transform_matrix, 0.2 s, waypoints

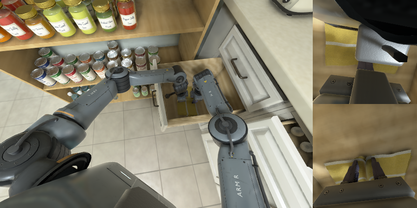R 622 -43 465, 3 -4 -100, -82 -57 0, 38. L 569 31 468, 14 -22 -97, -84 -55 0, 3. Base. Head 31 69. Camera 208 29 1179, 31 19 -93, 52 -85 0
right matrix: 0.567 -0.823 0.029 0.622 -0.822 -0.568 -0.039 -0.043 0.049 -0.001 -0.999 0.465; gripper: 0.038
left matrix: 0.530 -0.836 0.142 0.569 -0.807 -0.549 -0.217 0.031 0.259 0.000 -0.966 0.468; gripper: 0.003
base: 0.000 0.000 0.000
head: 0.548 1.201

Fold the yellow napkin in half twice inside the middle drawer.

right matrix: 0.565 -0.825 0.032 0.620 -0.823 -0.566 -0.045 -0.045 0.055 0.000 -0.998 0.466; gripper: 0.029
left matrix: 0.531 -0.835 0.140 0.568 -0.807 -0.550 -0.215 0.032 0.257 0.001 -0.966 0.466; gripper: 0.000
